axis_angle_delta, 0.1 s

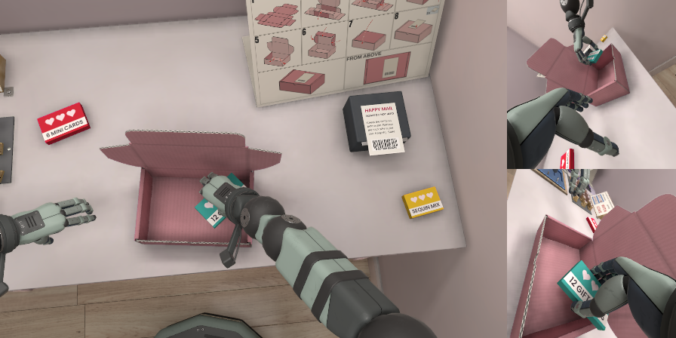R 514 9 911, 0 0 -100, 54 84 0, 55, tips 13 8 105, 17 78 107, 3 73 106, -10 73 102. L 415 282 925, 10 -11 -99, -64 75 -14, 80, tips 13 7 104, 18 -86 105, 3 -86 105, -11 -86 102. Base. Camera 362 -78 1785, 26 4 -97, 17 -98 1

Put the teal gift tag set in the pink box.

right position: -0.5 3.5 -0.1; rotation: -0.01 0.01 1.00 8.5; gripper: 4.0; thumb: -0.1 0.9 -0.1; index: 0.0 0.1 0.0; middle: 0.1 -0.9 -0.1; ring: 0.0 -0.1 0.0
left position: 0.0 0.0 0.0; gripper: 8.0; thumb: 0.0 0.0 0.0; index: 0.0 0.0 0.0; middle: 0.0 0.0 0.0; ring: 0.0 0.0 0.0
base: 0.0 0.0 0.0
